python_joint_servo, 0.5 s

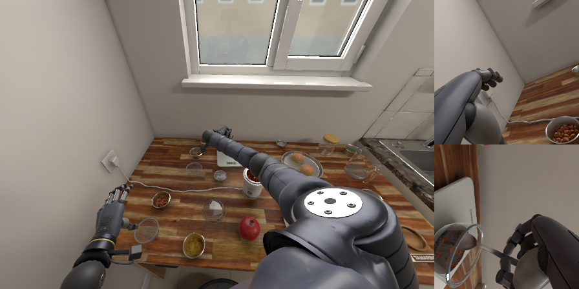R joints 48 32 -43 52 -14 -80 24, 626 -544 113, -37 -74 -56, 90 -44 -1, 0, tips 18 35 106, 19 54 108, 6 44 65, -10 42 59, -22 41 53. L joints 0 20 -28 124 2 -37 24, 497 44 173, 54 -37 -76, -73 24 -64, 96, tips 15 23 117, 21 -117 117, 4 -117 118, -13 -118 115, -27 -112 97. Torso joints 823. Base. Head -37 41. Camera 118 -51 682, 60 -45 -66, -60 -80 0
right.servo_j([0.841, 0.551, -0.751, 0.905, -0.242, -1.396, 0.415])
right.gripper.move(0.000)
right.move_thumb(0.018, 0.035, 0.106)
right.move_index(0.019, 0.054, 0.108)
right.move_middle(0.006, 0.044, 0.065)
right.move_ring(-0.010, 0.042, 0.059)
right.move_little(-0.022, 0.041, 0.053)
left.servo_j([-0.007, 0.345, -0.493, 2.167, 0.031, -0.652, 0.422])
left.gripper.move(0.096)
left.move_thumb(0.015, 0.023, 0.117)
left.move_index(0.021, -0.117, 0.117)
left.move_middle(0.004, -0.117, 0.118)
left.move_ring(-0.013, -0.118, 0.115)
left.move_little(-0.027, -0.112, 0.097)
torso.move(0.823)
base.move(0.000, 0.000, 0.000)
head.move(-0.640, 0.717)

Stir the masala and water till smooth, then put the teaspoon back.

right.servo_j([0.700, 0.671, -0.695, 1.162, -0.194, -1.475, 0.422])
right.move_thumb(0.019, 0.040, 0.104)
right.move_index(0.020, 0.049, 0.105)
right.move_middle(0.006, 0.044, 0.066)
right.move_little(-0.021, 0.041, 0.053)
left.servo_j([-0.005, 0.347, -0.493, 2.165, 0.034, -0.650, 0.423])
left.move_little(-0.028, -0.114, 0.095)
